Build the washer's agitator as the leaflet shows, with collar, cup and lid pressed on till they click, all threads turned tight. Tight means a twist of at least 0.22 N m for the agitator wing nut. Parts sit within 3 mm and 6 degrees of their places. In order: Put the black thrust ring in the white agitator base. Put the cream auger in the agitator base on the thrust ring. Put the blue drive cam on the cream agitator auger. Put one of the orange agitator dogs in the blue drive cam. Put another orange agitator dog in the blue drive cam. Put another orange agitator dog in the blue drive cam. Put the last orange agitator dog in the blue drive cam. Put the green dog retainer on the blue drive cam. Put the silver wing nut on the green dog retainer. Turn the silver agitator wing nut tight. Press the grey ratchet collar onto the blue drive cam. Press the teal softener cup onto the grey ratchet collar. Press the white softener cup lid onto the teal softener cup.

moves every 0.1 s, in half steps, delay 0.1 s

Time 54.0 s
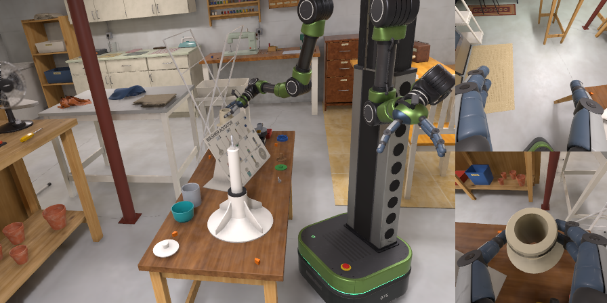C524 R481656741418557506504496600067t500458645i512543646m488543646e579612688 L613606465473563427407504538126t500575645i512426647m488426647e636616571

R486384398510476514500
R487386396512476515500
R489386397512476515500
R492386396512478515500
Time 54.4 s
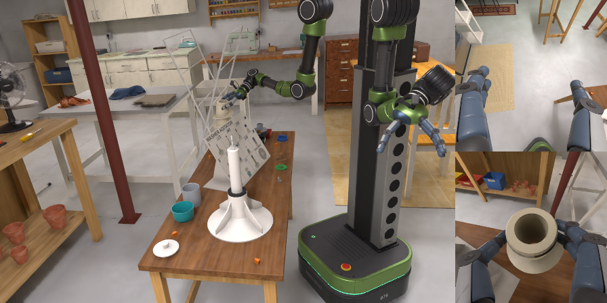C524 R479638725414551499492490599067t500458645i512543646m488543646e583614680 L613606465473563427407504538126t500575645i512426647m488426647e636616571

R492384396514478515500
R494386394514478515500
R494388394514478515500
R500392390513478513500
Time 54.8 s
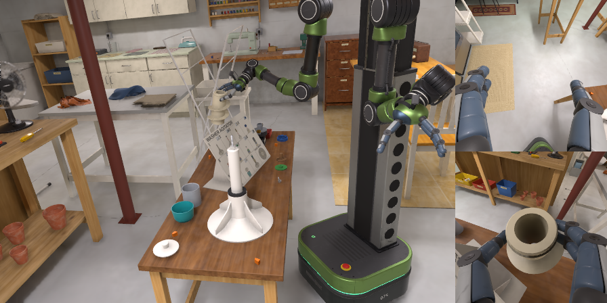C524 R477620708411545493482481597067t500458645i512543646m488543646e586615675 L613607465473563427407504538126t500575645i512426647m488426647e636616571

R503396387513478513500
R509402381511478510500
R513410376509478510500
R521422370506476506500
